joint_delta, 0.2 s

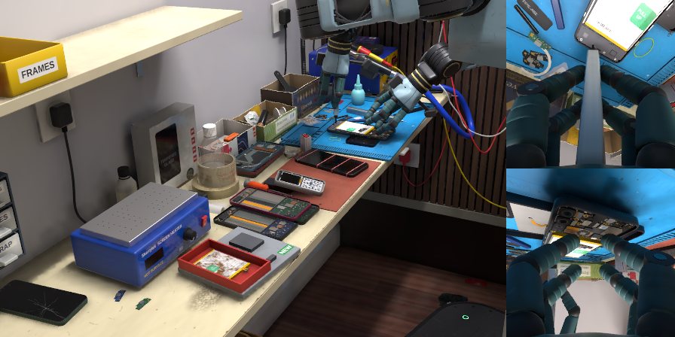R joints 18 44 -69 123 4 -50 -49, 378 -23 44, 54 47 -70, -66 75 0, 20, tips 19 -18 131, 19 18 131, -19 18 131, -19 -18 131. L joints 75 6 -96 71 -113 82 -157, 510 2 81, 16 12 -98, -69 72 -2, 7, tips 19 13 131, 19 -10 131, -19 -4 129, -19 6 130. Torso joints 690. Base. Camera -528 1255 645, 66 -62 -42, -70 -71 -5

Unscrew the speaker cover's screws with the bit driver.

R499496497482502512498506t501497500i500504501m500500500r500500500 L496497498492499496499493t499484493i499525486m500518489r500479488 T499 B500500500
